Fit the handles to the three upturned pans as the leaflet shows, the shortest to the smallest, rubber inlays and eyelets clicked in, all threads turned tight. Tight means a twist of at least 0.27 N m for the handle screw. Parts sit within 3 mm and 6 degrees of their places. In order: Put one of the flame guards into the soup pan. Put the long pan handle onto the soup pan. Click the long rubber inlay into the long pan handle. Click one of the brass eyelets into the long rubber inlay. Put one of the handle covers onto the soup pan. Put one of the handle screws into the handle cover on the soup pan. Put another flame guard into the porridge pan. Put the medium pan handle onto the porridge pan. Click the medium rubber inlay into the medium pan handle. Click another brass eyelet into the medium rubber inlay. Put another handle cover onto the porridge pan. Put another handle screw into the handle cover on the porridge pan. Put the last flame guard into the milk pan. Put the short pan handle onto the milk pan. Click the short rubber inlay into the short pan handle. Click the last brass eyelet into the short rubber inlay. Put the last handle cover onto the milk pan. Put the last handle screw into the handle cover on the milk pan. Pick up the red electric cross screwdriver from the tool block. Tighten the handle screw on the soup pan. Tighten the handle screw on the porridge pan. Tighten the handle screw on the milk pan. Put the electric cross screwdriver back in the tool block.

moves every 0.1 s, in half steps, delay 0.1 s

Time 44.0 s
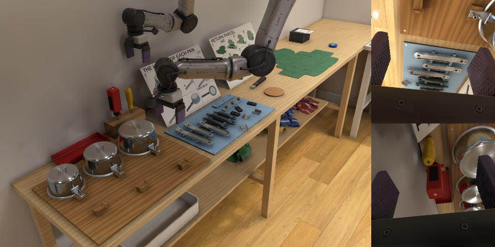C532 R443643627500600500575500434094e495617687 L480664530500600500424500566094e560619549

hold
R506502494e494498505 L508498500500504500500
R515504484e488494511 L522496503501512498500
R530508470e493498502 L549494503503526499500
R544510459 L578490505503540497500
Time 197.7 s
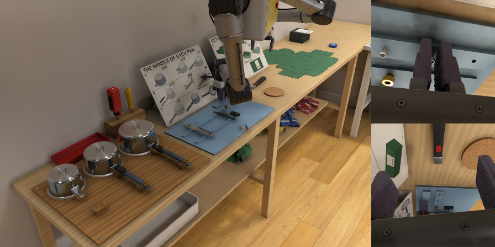C532 R601677737494599488591500458094e662615689 L540717668500600500566500575008e549668587

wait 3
L500484500
L500466500
L495454488
L489450474
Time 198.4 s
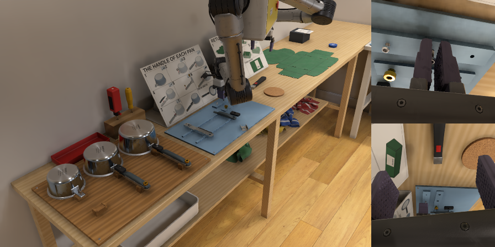C532 R601677737494599488591500458094e662615689 L540712668500600500566500575008e550668586

L476458442
L465470416e484506424
L460482400e479502407
L459490395e480498404
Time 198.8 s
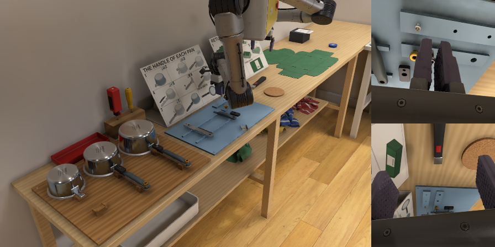C532 R601677737494599488591500458094e662615689 L535705657500600500566500575008e549669577

L459494397e480492402
L459494397
L456494398
L454494398
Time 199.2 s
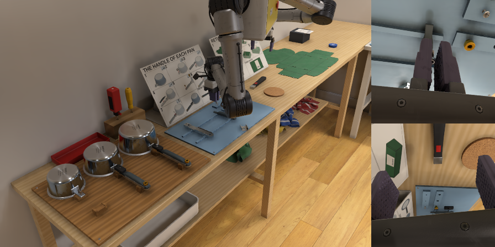C532 R601677737494599487591500458094e662615689 L527703635500600500566500575008e545667556

L453494402
L451494403
L448496404
L444496403
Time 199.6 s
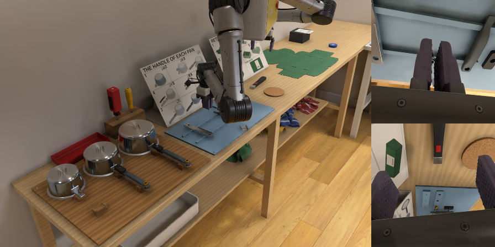C532 R601677737494599487591500458094e662615689 L516701612500600500566500575008e538658531

L442494404
L441494406
L438494410
L436494411
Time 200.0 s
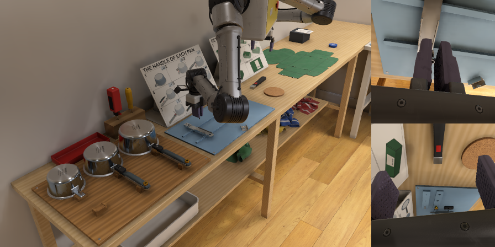C532 R601677737494599487591500458094e662615689 L505700594500600500566500575008e533649517

L432494414
L431494413
L429494417
L427494419
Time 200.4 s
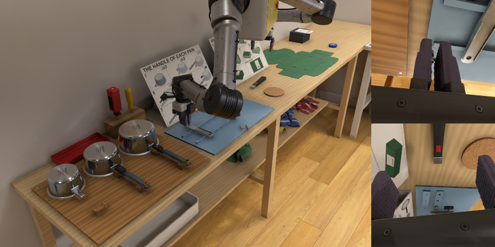C532 R601677737494599487591500458094e662615689 L491699576500600500566500575008e525635503

L424494420
L422494421
L421492423
L418492426
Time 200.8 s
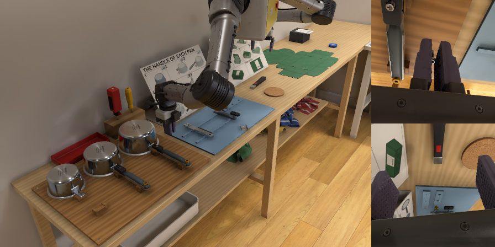C532 R601677737494599487591500458094e662615689 L475698558500600500566500575008e517621495

L417494430
L414494432
L414494433
L412494433
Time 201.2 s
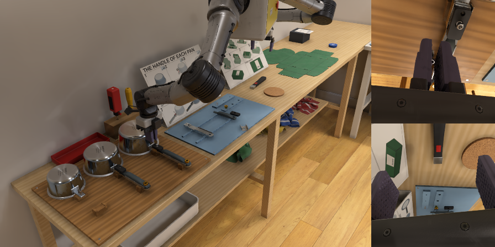C532 R601677737494599488591500458094e662615689 L458696543500600500566500575008e510612493

L411498435
L413500435
L422508442
L432516449
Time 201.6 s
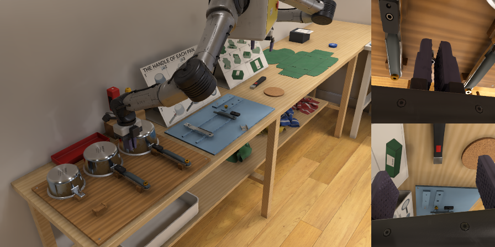C532 R601677737494599488591500458094e662615689 L437695527500600500566500575008e503615497

L456528467
L479536485
L495534496
L500522500
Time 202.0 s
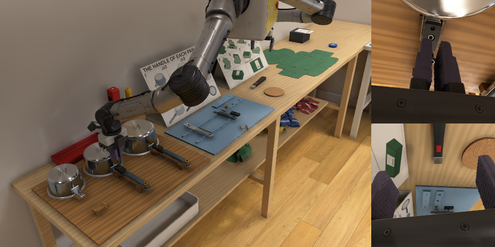C532 R601677737494599488591500458094e662615689 L428701521500600500566500575008e500621501

hold
hold
hold
L500504500
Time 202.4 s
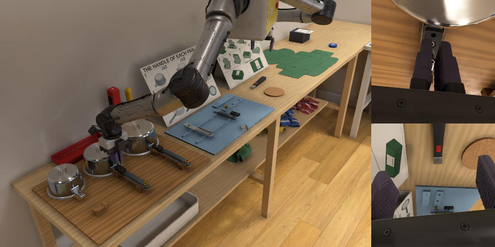C532 R601677737494599488591500458094e662615689 L428703521500600500566500575008e500622502

L499508497
L498510499
L500510500
L500510500
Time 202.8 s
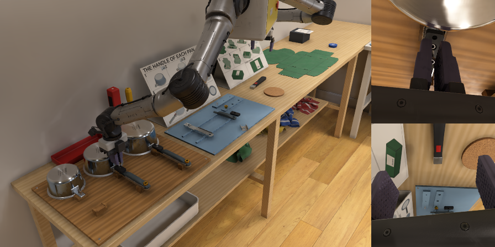C532 R601677737494599488591500458094e662615689 L428705521500600500566500575008e500623503

L500510500
hold
L500504500
L500504500
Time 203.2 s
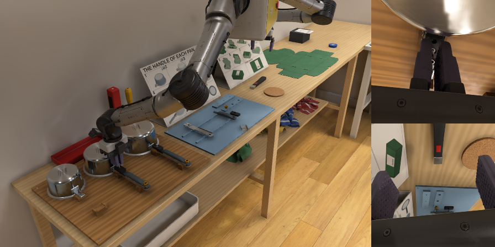C532 R601677737494599488591500458094e662615689 L428706521500600500566500575008e499624503

L500506500
L500506500
L501508498
L500510500
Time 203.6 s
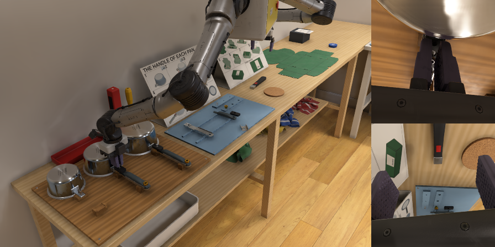C532 R601677737494599488591500458094e662615689 L428708521500600500566500575008e499625504

L500510500
L500508500
L500504500
L500500500
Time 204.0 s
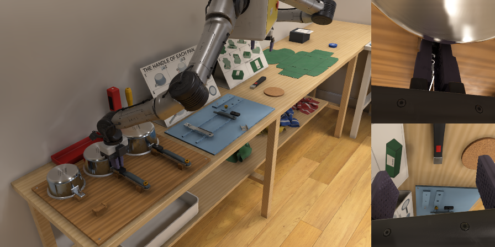C532 R601677737494599488591500458094e662615689 L428709521500600500566500575008e499626505

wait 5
L500500500501500498510
L500500500501500498509
hold
hold
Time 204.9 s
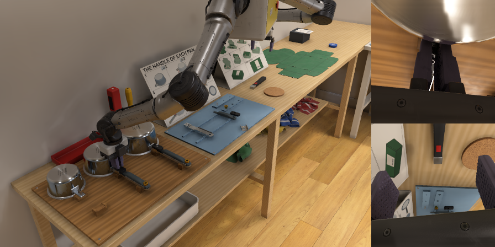C532 R601677737494599488591500458094e662615689 L428709521500600500566500575008e499626505

hold
hold
L500496500500500500526
L500482500
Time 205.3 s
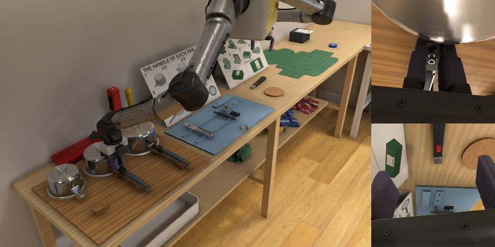C532 R601677737494599488591500458094e662615689 L428709521500600500566500575017e499626505

L508468502
L530460511
L558464522500502500500
L582478532500504500500
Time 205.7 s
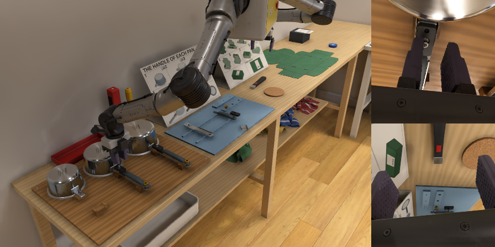C532 R601677737494599488591500458094e662615689 L432702523500600500566500575029e501621501

L598488537500506500500
L603496538500506500500
L603500540501506498500
L603502540503506499500
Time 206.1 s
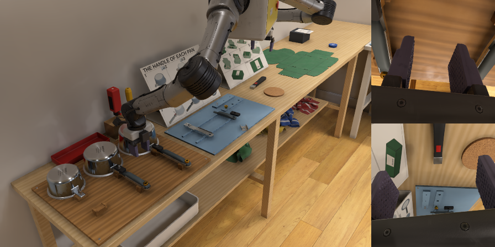C532 R601677737494599487591500458094e662615689 L455700532500600499570501572043e509608491

L604502543502506501500
L604502543500506500500
L601504546501508498500
L599504545501510498500e541514496
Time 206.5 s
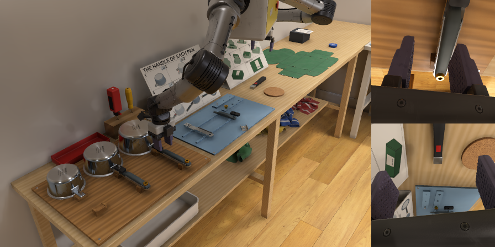C532 R601677737494599488591500458094e662615689 L474700540500600500572501569043e513604489

L598504547500510500500
L598502549500512500500
L597502553501514498500
L594502554501514498500
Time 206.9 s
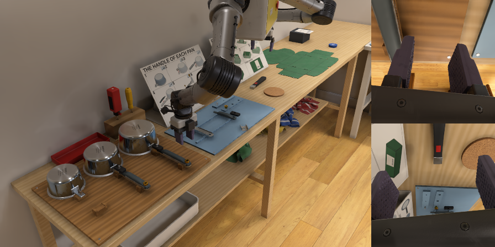C532 R601677737494599488591500458094e662615689 L495701550500600500578500563043e522608489

L595504557500514500500
L595504559500516500500
L592504562500518500500
L589502563500520500500
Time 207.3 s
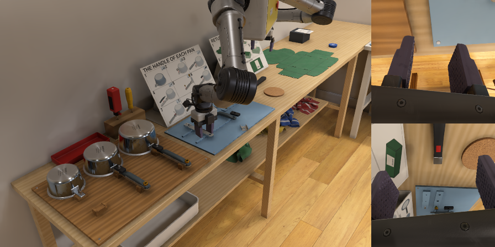C532 R601677737494599488591500458094e662615689 L515702562500600500584500553043e535617492

L589502563500520500500
L589502565501520498500
L587504569501522498500
L585504570500524500500
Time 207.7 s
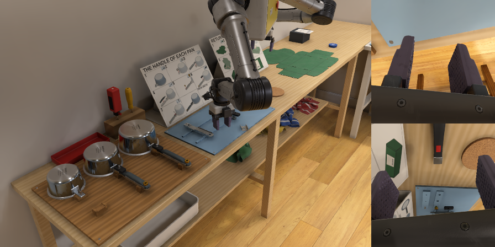C532 R601677737494599488591500458094e662615689 L534702576500600500592500540043e548628499

L583506570500524500500
L584510568500524500500
L578516564500522500500
L563526553501518498500
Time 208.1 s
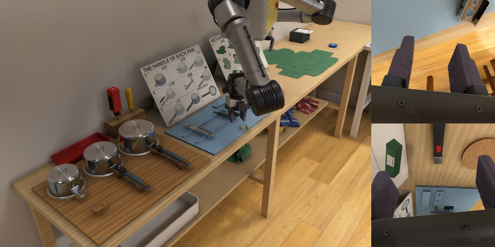C532 R601677737494599488591500458094e662615689 L553704592500600499598500522043e564639513

L543532536501512498500
L520530517
L507524504
hold
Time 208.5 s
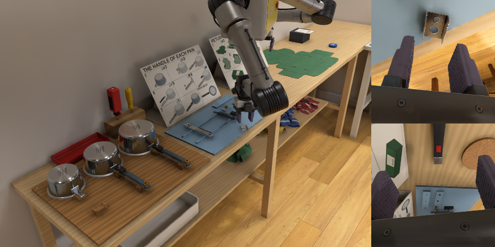C532 R601677737494599488591500458094e662615689 L559710597500600499599500516043e567643518

hold
hold
L499516504
L500530508500502500500
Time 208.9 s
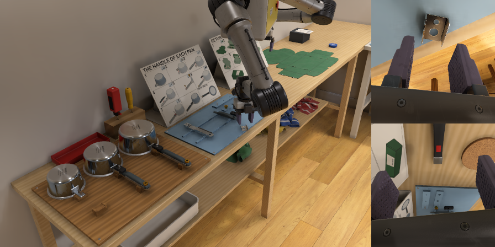C532 R601677737494599488591500458094e662615689 L559711597500600500599500517043e567643519

L500538508
L501536504
L500528500
L499518502
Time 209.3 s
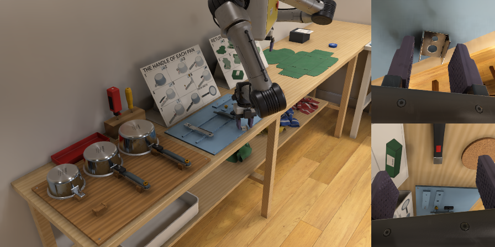C532 R601677737494599488591500458094e662615689 L559719598500600500599500516043e566645522

L500508500
hold
hold
L500500500500500500460
L500500500500500500460
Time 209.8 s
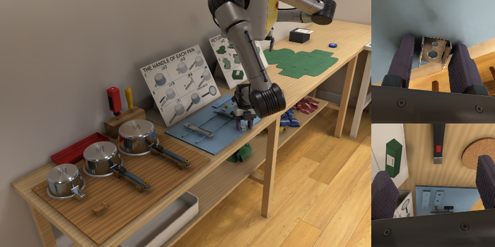C532 R601677737494599488591500458094e662615689 L559720598500600500599500516043e566646522

L500500500500500500460
hold
L500500500500500500465
hold
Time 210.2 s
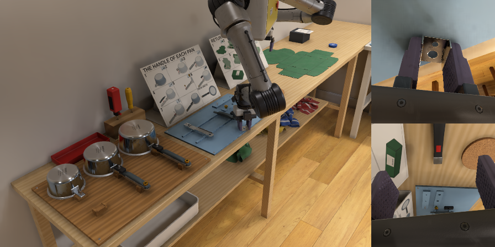C532 R601677737494599488591500458094e662615689 L559720598500600500599500516028e566646522

hold
hold
L500484500
L498466499
L490452493500498500500
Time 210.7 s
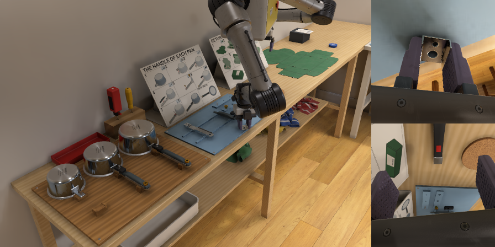C532 R601677737494599488591500458094e662615689 L559717598500600500599500516028e566645521

L474450483500494500500
L446456466500488500500
L421468450500482500500
L407478442500480500500
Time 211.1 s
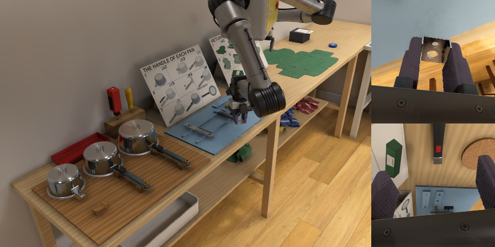C532 R601677737494599488591500458094e662615689 L551708593501600500598499522028e564642517

L403484441499480502500
L405488441499480502500
L406490439500480500500
L406490439500480500500
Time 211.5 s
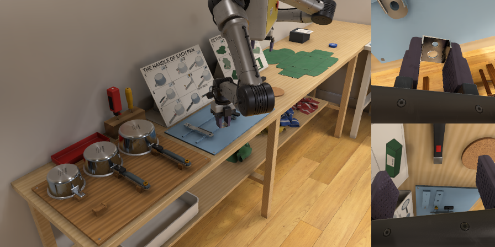C532 R601677737494599487591500458094e662615689 L531705581500600500593500536028e552636506

L403490441499480502500
L405492441499482502500
L405492441500484500500
L406490439500484500500
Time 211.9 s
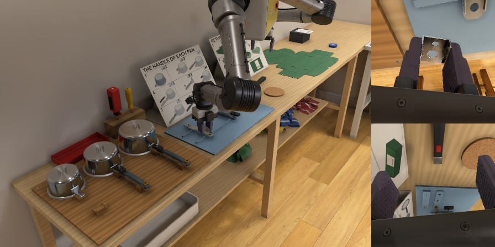C532 R601677737494599487591500458094e662615689 L508703567500600500587500550028e536625496

L406490439500484500500
L406490439500486500500
L405490441500486500500
L405490441497486501500
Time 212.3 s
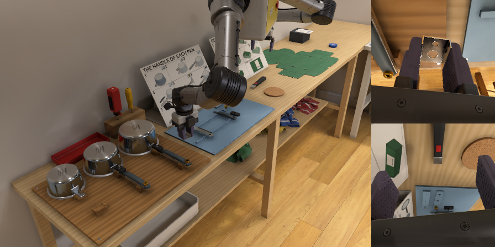C532 R601677737494599487591500458094e662615689 L491701555500600500581500558028e527618492

L405492441497488501500
L406492439500490500500
L404490439500490500500
L406490439500490500500
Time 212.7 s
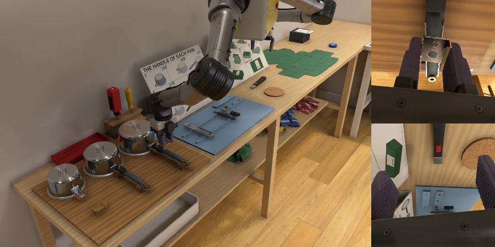C532 R601677737494599487591500458094e662615689 L468699541500600500575500566028e515609490

L405490441500490500500
L405490441499492502500
L405490441499492502500e477518514
L408490440500494500500
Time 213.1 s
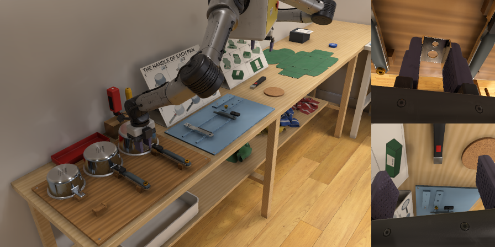C532 R601677737494599488591500458094e662615689 L448697528500600500571500571028e508609492

L408492440500494500500
L405492441497494501500
L405494441497494501500
L410500445
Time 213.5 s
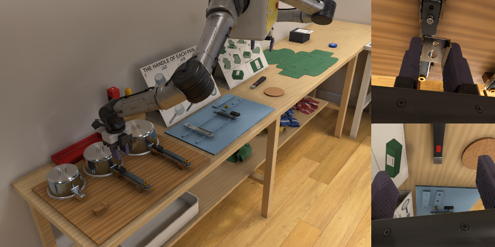C532 R601677737494599488591500458094e662615689 L428695516500600500568500574028e501616498

L419506450500496500500
L439514460
L458520472497498501500
L479522487
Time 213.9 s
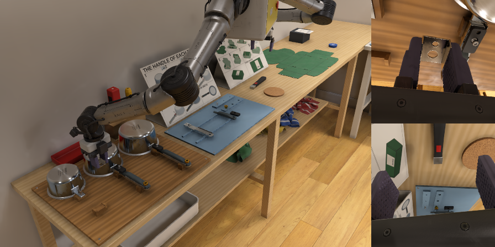C532 R601677737494599488591500458094e662615689 L415697507501600501566499575028e493621505

L493518496
L500512500
hold
hold
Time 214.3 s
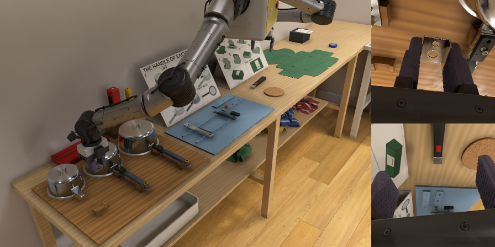C532 R601677737494599488591500458094e662615689 L414700506500600500566500575028e490624509

hold
B501504500
B505516500
B511531500
B515541500
